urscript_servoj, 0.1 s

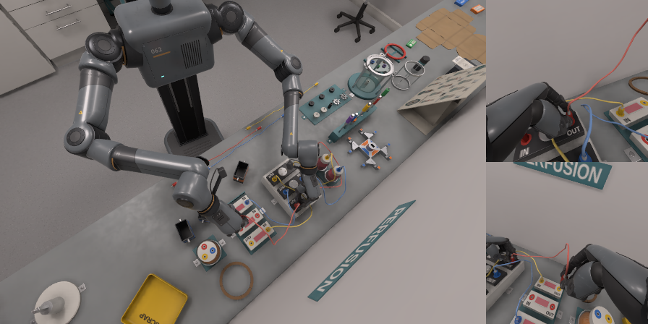R joints 66 46 -56 87 66 -56 52, 707 -51 1038, -6 36 -93, 99 16 0, 0, tips 17 42 122, 25 62 126, 6 38 117, -14 43 56. L joints 44 47 -50 78 47 -37 60, 742 202 887, 14 -42 -90, -98 -17 -7, 0, tips 17 -45 121, 25 -63 127, 6 -36 116, -14 -43 57. Torso joints 665. Base. Camera 809 -139 1780, -33 23 -92, 46 89 6
servoj([1.1489, 0.7983, -0.9708, 1.5234, 1.1443, -0.9790, 0.9025]) # right
rq_move(255) # right
set_thumb([0.017, 0.042, 0.122]) # right
set_index([0.025, 0.062, 0.126]) # right
set_middle([0.006, 0.038, 0.117]) # right
set_ring([-0.014, 0.043, 0.056]) # right
servoj([0.7742, 0.8166, -0.8781, 1.3536, 0.8219, -0.6544, 1.0440]) # left
rq_move(255) # left
set_thumb([0.017, -0.045, 0.121]) # left
set_index([0.025, -0.063, 0.127]) # left
set_middle([0.006, -0.036, 0.116]) # left
set_ring([-0.014, -0.043, 0.057]) # left
set_torso([0.665])
set_base([0.000, 0.000, 0.0000])

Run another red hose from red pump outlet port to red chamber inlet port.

servoj([1.1549, 0.7873, -0.9735, 1.5031, 1.1495, -0.9780, 0.8930]) # right
set_thumb([0.027, 0.083, 0.096]) # right
set_index([0.022, 0.024, 0.105]) # right
set_middle([0.006, 0.030, 0.110]) # right
set_ring([-0.013, 0.043, 0.056]) # right
servoj([0.7786, 0.7983, -0.8927, 1.3172, 0.8360, -0.6510, 1.0265]) # left
set_thumb([0.025, -0.085, 0.092]) # left
set_index([0.022, -0.026, 0.109]) # left
set_middle([0.006, -0.030, 0.110]) # left
set_ring([-0.013, -0.042, 0.057]) # left
set_base([0.000, 0.000, -0.0001])
